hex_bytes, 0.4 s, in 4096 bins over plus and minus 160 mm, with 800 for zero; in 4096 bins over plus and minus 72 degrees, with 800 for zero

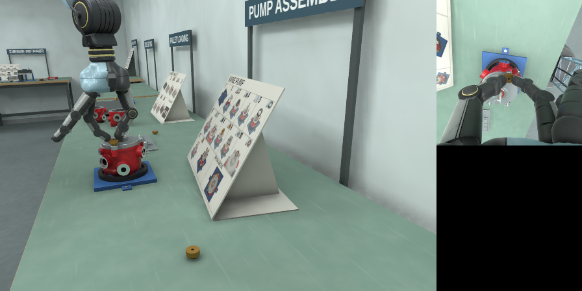R -276 195 800, 1 100 0, -91 1 -43, 8, tips 0 -17 176, 30 125 157, 0 14 178, -30 120 161. Base. Camera 338, -1 28 96, 100 2 0

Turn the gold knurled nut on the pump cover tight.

7FA8008007FF7F399BF258008057EE800800800800810811800800800800800800
